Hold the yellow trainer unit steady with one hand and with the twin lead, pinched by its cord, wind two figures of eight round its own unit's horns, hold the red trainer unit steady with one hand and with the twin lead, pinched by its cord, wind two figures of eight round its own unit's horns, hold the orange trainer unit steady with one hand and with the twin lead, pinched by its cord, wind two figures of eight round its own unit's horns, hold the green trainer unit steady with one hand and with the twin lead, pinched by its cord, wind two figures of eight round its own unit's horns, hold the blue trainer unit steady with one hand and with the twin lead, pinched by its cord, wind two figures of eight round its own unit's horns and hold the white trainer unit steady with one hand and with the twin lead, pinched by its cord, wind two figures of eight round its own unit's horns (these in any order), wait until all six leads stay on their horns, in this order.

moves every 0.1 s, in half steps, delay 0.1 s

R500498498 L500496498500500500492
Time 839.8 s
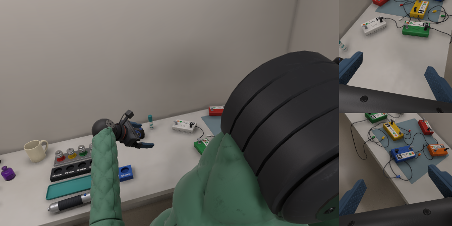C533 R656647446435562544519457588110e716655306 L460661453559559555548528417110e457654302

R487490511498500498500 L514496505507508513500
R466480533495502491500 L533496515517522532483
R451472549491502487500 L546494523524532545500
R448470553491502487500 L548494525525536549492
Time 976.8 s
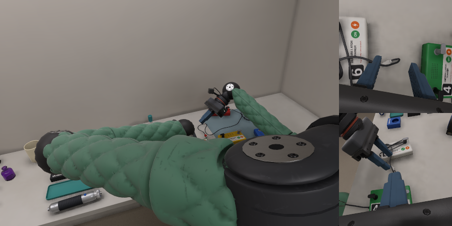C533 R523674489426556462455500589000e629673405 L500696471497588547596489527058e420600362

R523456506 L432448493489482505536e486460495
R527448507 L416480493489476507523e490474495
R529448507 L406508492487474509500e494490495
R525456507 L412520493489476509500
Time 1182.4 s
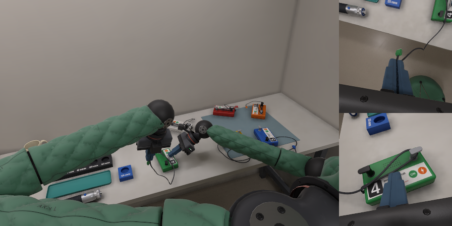C533 R481704466419557485481500598000e637692416 L466648402472595517592522531001e395586305

L394500491
L402482510500498502500
L412462531498498504500
L421444548
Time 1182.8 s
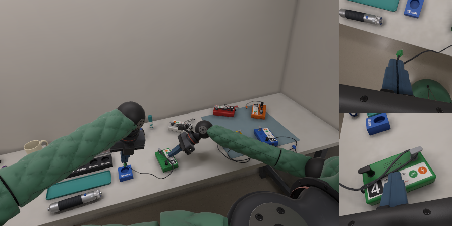C533 R481704466419557485481500598000e637693416 L444647403471594516592523532001e395589288

L428440553
L430438553500500504500e501484530
L433440549e501478530
L443448542500498504500
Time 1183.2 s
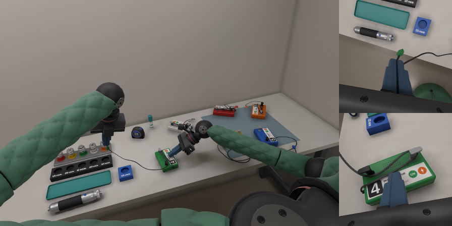C533 R481704466419557485481500598000e637693416 L428635414469594514591525532001e395587290

L456458534
L476476520
hold
hold
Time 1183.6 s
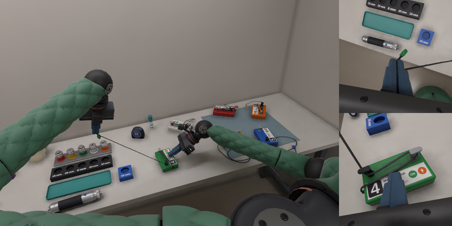C533 R481704466419557485481500598000e637693417 L420628421468594514591526533001e395584294

L504494496
hold
hold
L502498500
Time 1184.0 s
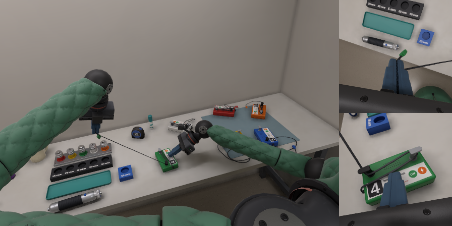C533 R481704466419557485481500598000e637693417 L420628420468594514591526533001e395584294

hold
hold
hold
hold
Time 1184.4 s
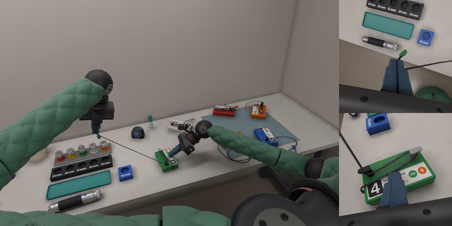C533 R481704466419557485481500598000e637693417 L420628421468594514591526533001e395584295

L522480520
L541464546502500498500
L558452566504502496500
R504514498 L563448573506502497500
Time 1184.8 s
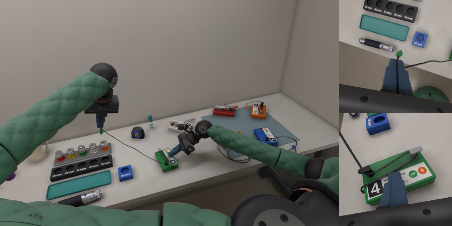C533 R481704466419557485481500598000e637693417 L425624427469594515591525533001e395582301

L566444577506502499500
L566446577506500497500e518466594
R502514496 L564452579506500497500e522468595
L566458585506502497500e526470597
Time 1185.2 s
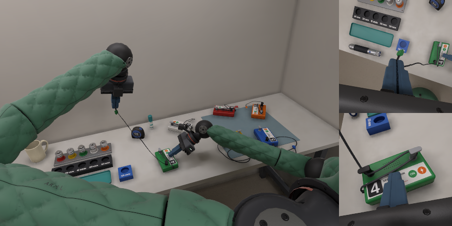C533 R481704466419557485481500598000e637693417 L437615441471594518592522533001e398576318

L563474591506502497500
L560484597506502497500
L558492596506500499500
L560492599506500499500e542490601
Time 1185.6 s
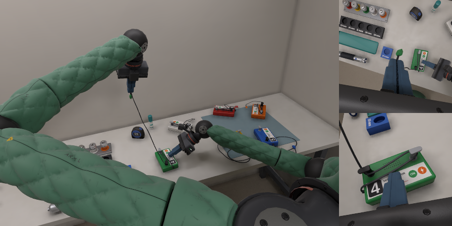C533 R481704466419557485481500598000e637693417 L452609463474594523593518533001e404570338

L561498595508502497500e545492595
L563506593508502497500
L565520591506502497500
L565526589506502497500
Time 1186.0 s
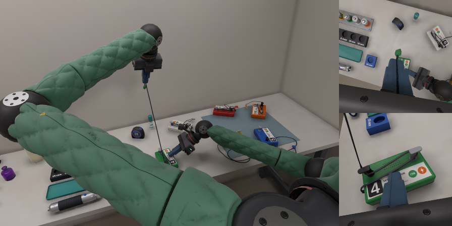C533 R481704466419557485481500598000e637693417 L463609481476593527593515533001e414568357

L564532585508500497500
L564534585508500497500e556516584
L558542586506502499500
L548548585506502499500
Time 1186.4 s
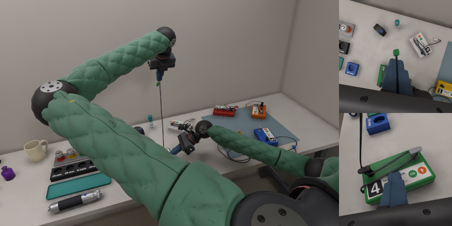C533 R481704466419557485481500598000e637693417 L478617502478593531594511533001e424571374

L540560584508500499500
L532568582508500499500
L526576577506500499500
L523584569506502499500e552552558
